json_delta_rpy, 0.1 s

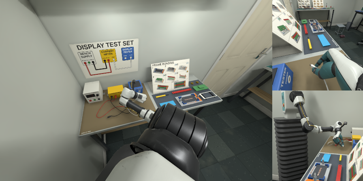R 295 -554 52, 20 -53 -82, -96 -29 -4, 0, tips 20 38 124, 16 55 125, 6 45 63, -10 43 56, -22 42 51. Base. Head -55 46. Camera 37 -71 706, 40 -57 -72, -82 -57 0

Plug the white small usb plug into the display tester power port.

{"arm": {"position": {"x": 8.8, "y": 3.5, "z": 2.3}, "rotation": {"roll": 2.6, "pitch": -1.9, "yaw": 4.2}, "thumb": {"thumb_x": -1.0, "thumb_y": -0.9, "thumb_z": 1.0}}}
